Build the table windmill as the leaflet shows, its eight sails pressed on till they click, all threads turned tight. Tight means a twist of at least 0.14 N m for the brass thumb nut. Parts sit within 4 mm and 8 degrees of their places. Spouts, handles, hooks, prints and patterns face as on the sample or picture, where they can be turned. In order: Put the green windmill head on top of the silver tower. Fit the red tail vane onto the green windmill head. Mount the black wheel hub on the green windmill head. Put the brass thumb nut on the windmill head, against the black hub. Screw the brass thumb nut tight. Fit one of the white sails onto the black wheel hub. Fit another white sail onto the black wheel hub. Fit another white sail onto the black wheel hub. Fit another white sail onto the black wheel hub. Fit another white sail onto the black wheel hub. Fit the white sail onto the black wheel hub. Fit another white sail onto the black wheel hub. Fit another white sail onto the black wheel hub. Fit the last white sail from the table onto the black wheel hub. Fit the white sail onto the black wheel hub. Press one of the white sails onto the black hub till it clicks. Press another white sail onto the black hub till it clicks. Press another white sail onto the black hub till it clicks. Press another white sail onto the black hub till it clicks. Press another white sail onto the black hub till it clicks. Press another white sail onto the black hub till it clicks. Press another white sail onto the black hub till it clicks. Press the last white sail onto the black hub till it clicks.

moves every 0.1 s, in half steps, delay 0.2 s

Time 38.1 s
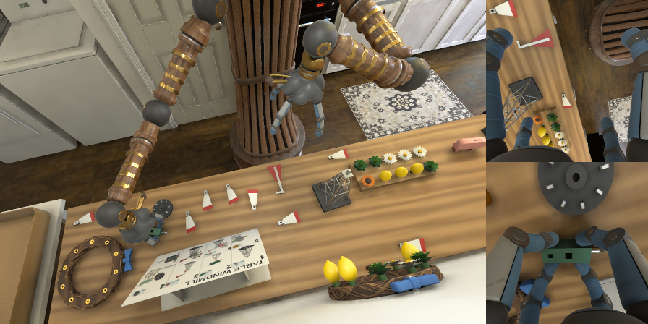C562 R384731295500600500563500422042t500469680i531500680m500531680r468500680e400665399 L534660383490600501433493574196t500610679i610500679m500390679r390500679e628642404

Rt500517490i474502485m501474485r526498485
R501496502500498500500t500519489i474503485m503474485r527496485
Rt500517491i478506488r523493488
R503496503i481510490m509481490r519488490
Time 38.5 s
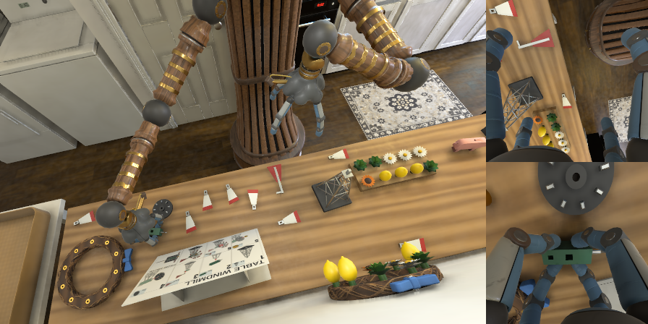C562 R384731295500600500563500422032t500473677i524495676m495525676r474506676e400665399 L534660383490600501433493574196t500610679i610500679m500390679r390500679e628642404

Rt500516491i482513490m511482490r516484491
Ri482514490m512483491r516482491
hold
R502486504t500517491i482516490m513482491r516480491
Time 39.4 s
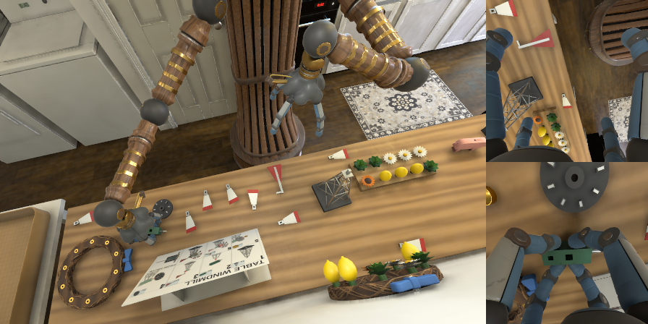C562 R385726295500600500563500422029t500474677i523493675m493523675r477508675e398664399 L534660383490600501433493574196t500610679i610500679m500390679r390500679e628642404

R586438510502480499500
R598454512502476499500t499517490i481521488m519482489
R602460513502470499500e510492487
R599458516502468499500e489470489
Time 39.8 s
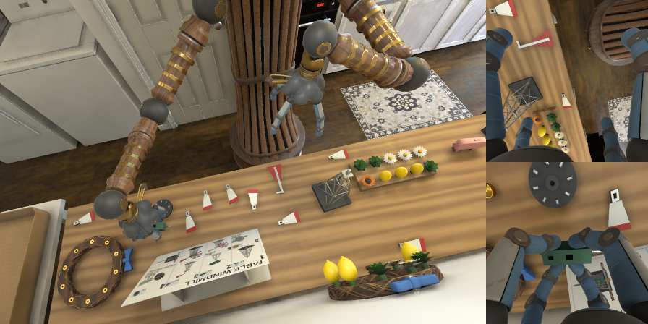C562 R398711296499600500570500428029t500474677i523494675m494523675r477508675e399664399 L534660383490600501433493574196t500610679i610500679m500390679r390500679e628642404

R592446519501466497500t499517490m521482489r516478490e473448487
R584434522501466497500t499517490e468432485
R569420526501466497500t499517490e463414483
R560414530501466497500t499517490e460402486
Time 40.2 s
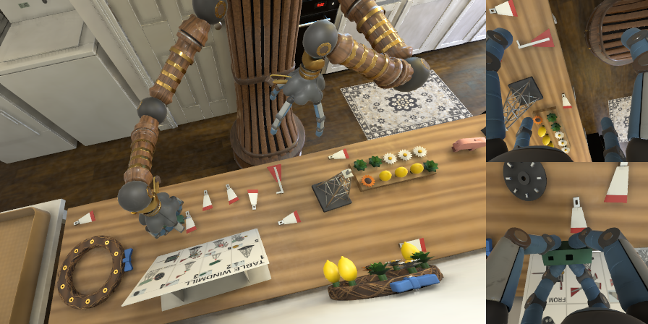C562 R419702299499600500585501447029t500474677i523494675m494523675r477508675e396659398 L534660383490600501433493574196t500610679i610500679m500390679r390500679e628642404

R566420529501466497500t499517490e471398482
R580432528503466497500t499517490e486396476
R594446525503466497500t499517490e499396470
R600458522501466497500t499517490e514414466
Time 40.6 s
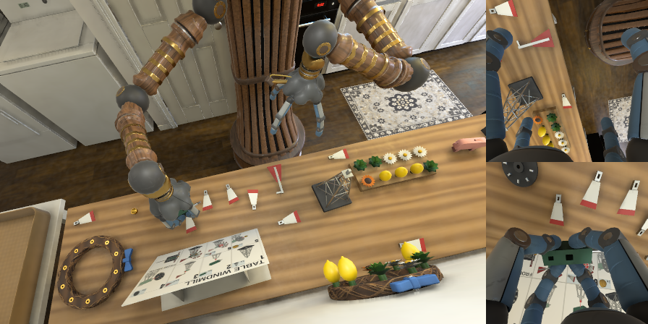C562 R434685305499600499595501470029t500474677i523494675m494523675r477508675e388640396 L534660383490600501433493574196t500610679i610500679m500390679r390500679e628642404

R604464523501466497500t498517490e531450464
R604468523501466497500t498517490e542460459
R605472520501466497500t498517490e543450461
R605474520499466498500t498517490r517478490e552460457
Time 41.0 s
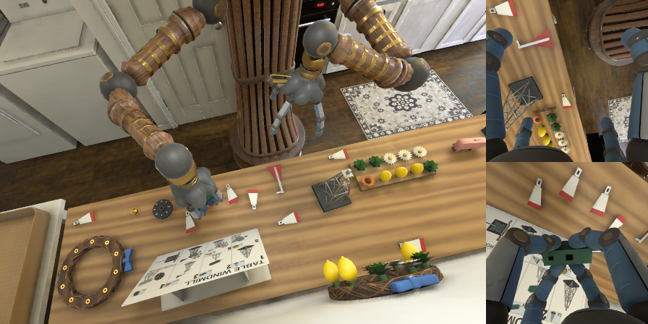C562 R455675310499600500600501495029t500474677i523494675m494523675r477508675e389622390 L534660383490600501433493574196t500610679i610500679m500390679r390500679e628642404

R607476519500466500500t498518490e557484460
R607478519502466499500t498518490e563492459
R607480519501466497500t498518490e566492460
R605482520499466498500t498518490e569492461
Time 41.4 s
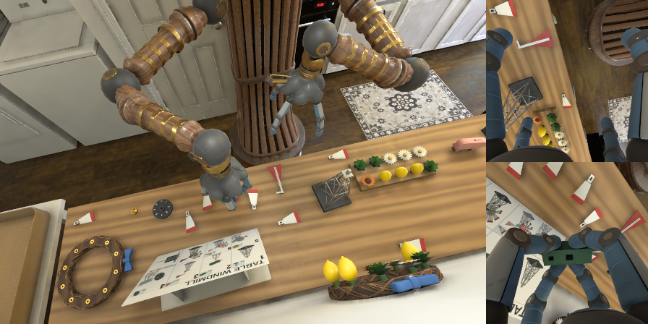C562 R477670314499600500598501521029t500474677i523494675m494523675r477508675e399614381 L534660383490600501433493574196t500610679i610500679m500390679r390500679e628642404

R604482518500468500500t498518489e577488460
R606482517500468500500t498518489e582492463
R607484519499466498500t498518489e581490465
R607484519499466498500t498518490
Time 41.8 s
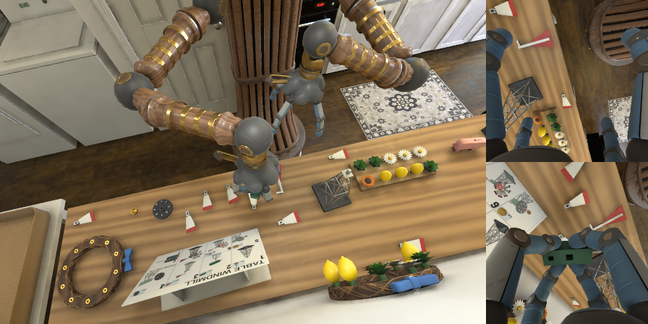C562 R500667318499600500589500545029t500474677i523494675m494523675r477508675e414611373 L534660383490600501433493574196t500610679i610500679m500390679r390500679e628642403

R605484520499468498500t498518490
R607486519499468498500t498518490e589494475
R606488517500468500500t498518490e593490480 Le502498504
R607488519500468500500t498518490i481520489e595490485
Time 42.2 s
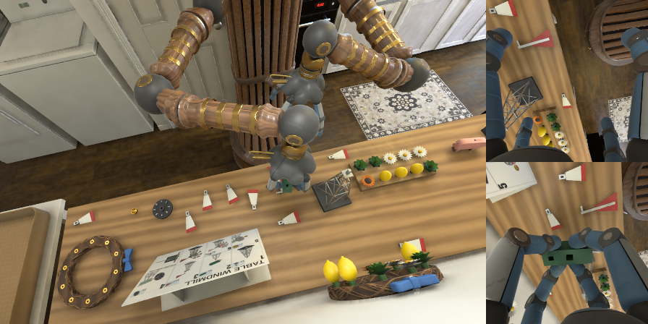C562 R524664321500600500575500566029t500474677i523494675m494523675r477508675e431609367 L534660383490600501433493574196t500610679i610500679m500390679r390500679e627642403

R605492520497472499500t498518489e594494488
R605490520497478499500t498518489e598496493
R605492520499486498500t498518489e600494496
R603502519499492498500t498518489e598502501
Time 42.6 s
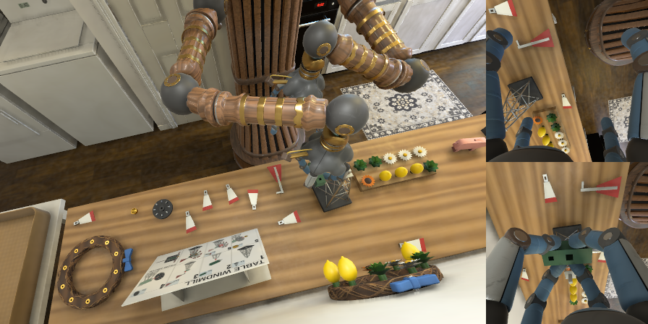C562 R547662325499600500557500582029t500474677i523494675m494523675r477508675e452607363 L534661383490600501433493574196t500610679i610500679m500390679r390500679e627642403

R593504516t498518489e588498505
R577514514t498518489
R549514508t498518489
R522518506t498518489
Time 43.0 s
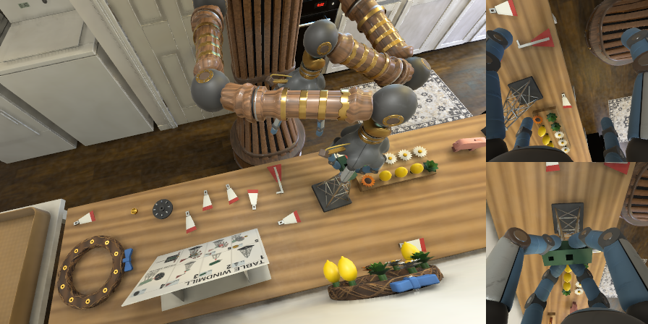C562 R570662328500600501551500586029t500474676i523494675m494523675r477508675e472606363 L534660383490600501433493574196t500610679i610500679m500390679r390500679e628642404

R506510504t498518489
R499502503t498518489
Rt498518489
Rt498518489
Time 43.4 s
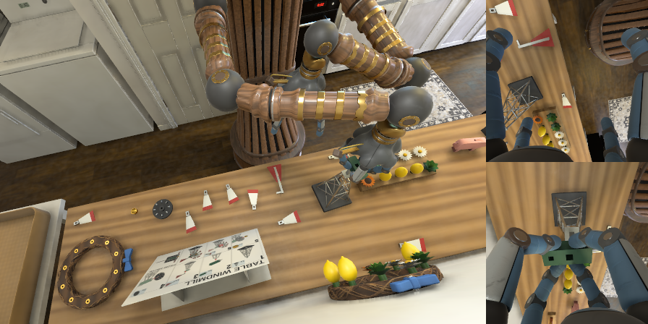C562 R577665329500600500551500586029t500474676i523494675m494523675r477508675e479607364 L534660383490600501433493574196t500610679i610500679m500390679r390500679e628642404

Rt498518489
Rt498518489
R496498502t498518489
R494498502t498518489
Rt498518489
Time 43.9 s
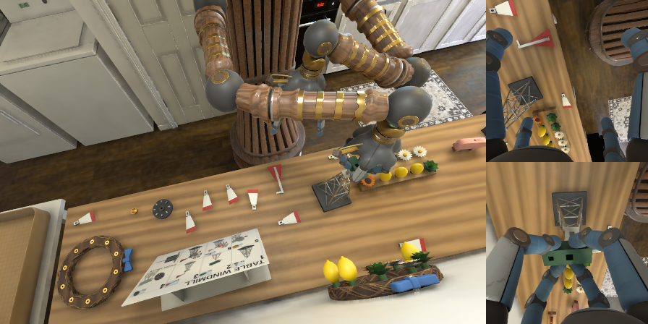C562 R577665329500600500551500586029t500474676i523494675m494523675r477508675e479607364 L534660383490600501433493574196t500610679i610500679m500390679r390500679e628642404

Rt498518489
Rt498518489
Rt498518489m520481488
R497502503501500502500t498518489
R494510507501502502500t498518489
R493516509503504501500t498518489
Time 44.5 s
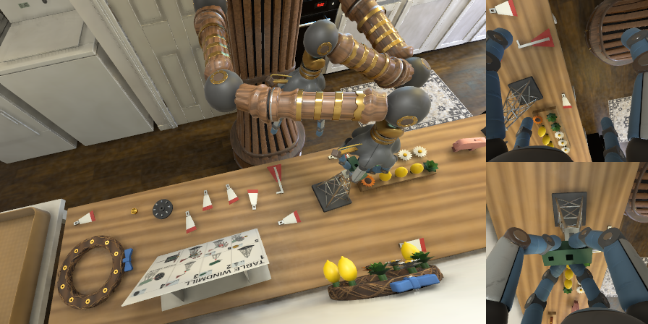C562 R577665329500600500551500586029t500474676i523494675m494523675r477508675e478607364 L534660383490600501433493574196t500610679i610500679m500390679r390500679e628642404

R492518507503504501500t498518489
R495516504t498518489
R497512503t498518489
R499508503t498518489
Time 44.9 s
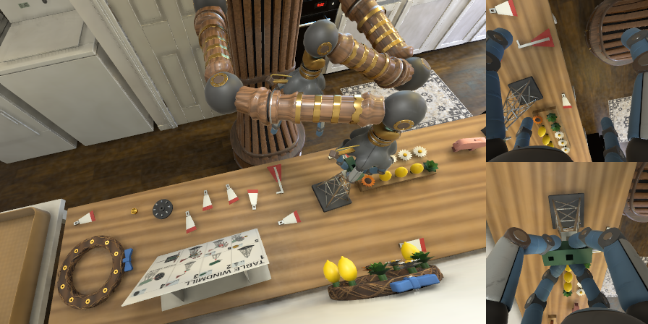C562 R575669330499600502553499585029t500474676i523494675m494523675r477508675e478610364 L534660383490600501433493574196t500610679i610500679m500390679r390500679e628642404

Rt498518489
Rt498518489
Rt498518489
Rt498518489
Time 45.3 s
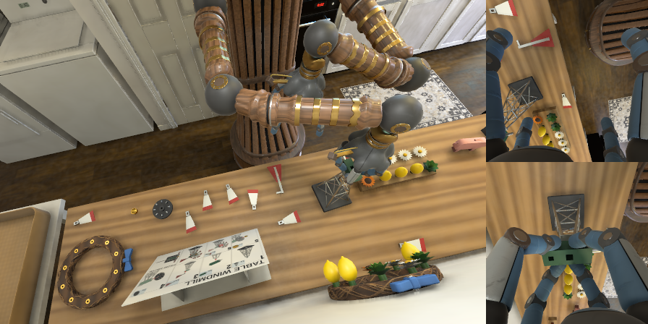C562 R575671330499600502553499585029t500474676i523494675m494523675r477508675e478611364 L534660383490600501433493574196t500610679i610500679m500390679r390500679e628642404

R497502503t498518489
R497512503t498518489
R499518503t498518490e504506500
R499520503t498518490
R499516503t498518489
Rt498518489
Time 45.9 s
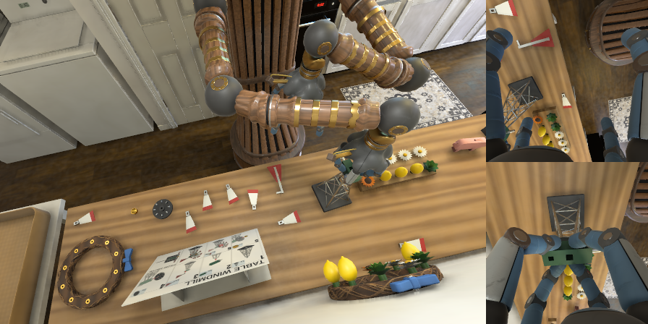C562 R575674331499600502553499585029t500474676i523494675m494523675r477508675e478612364 L534660383490600501433493574196t500610679i610500679m500390679r390500679e628642403

Rt498518489
Rt498518489i481521488
Rt498518490
Rt499510495i488506494m506488494r511492495 Le504494500
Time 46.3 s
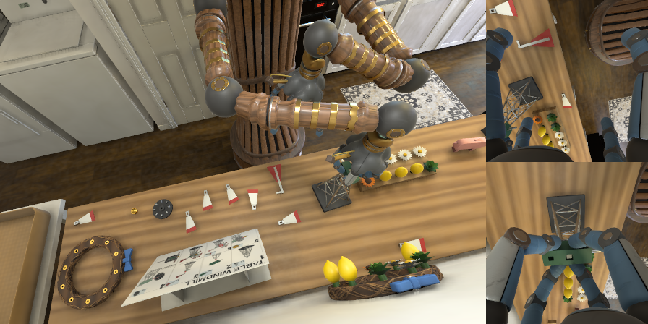C562 R575676331499600501553499585029t500474676i523494675m494523675r477508675e477613364 L534660383490600501433493574196t500610679i610500679m500390679r390500679e627643403

Rt500501500i499501500m501499500r501499500
Rt500499500i501500500m500501500r499500500
Rt500498500i502501500m501502500r498499500
Rt500498499i502502500m501502500r498498500
Rt500498499i503502500m501502500r497498500
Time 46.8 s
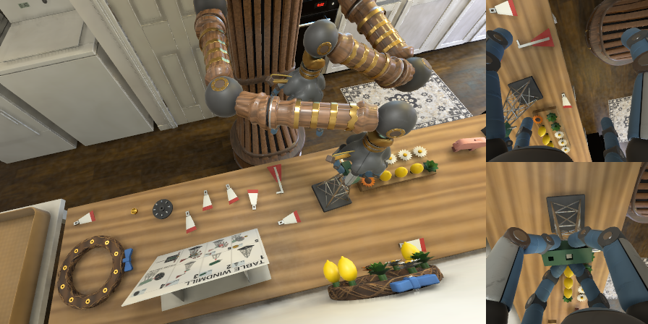C562 R575676331499600501553499585032t500472677i524492676m493524676r476510675e477613364 L534660383490600501433493574196t500610679i610500679m500390679r390500679e628642403

Rt500493500i509504501m503509501r492496501
Rt500491502i512505502m505512502r489495503
Ri510506502m505510502r490493503
Rt500497502i505504502m503505502
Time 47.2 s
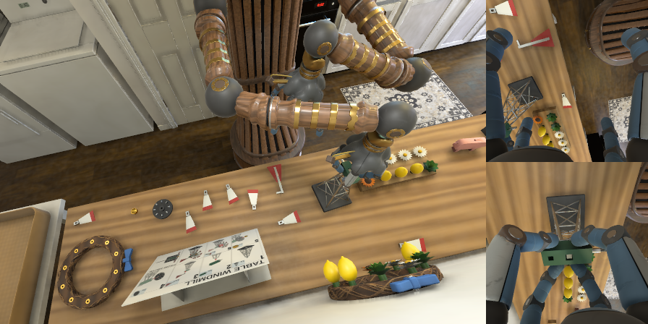C562 R575676331499600502553499585043t500467677i530495676m495530676r470507676e478613364 L534660383490600501433493574196t500610679i610500679m500390679r390500679e628642403

Rm502502501r498497501
hold
Rr500499501
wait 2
R498488501
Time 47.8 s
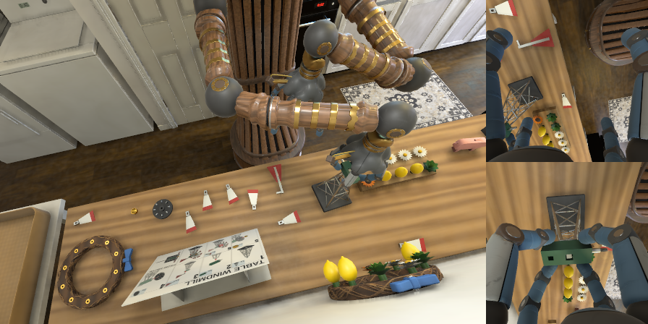C562 R575676331499600502553499585055t500462679i537500679m500537678r462500679e478613364 L534660383490600501433493574196t500610679i610500679m500390679r390500679e628642403

R496474502
R494454500498500501500e504472500
R488436496496500500500e496462500
R470426484490500496500e473462496
R452430472486500493500e448468495
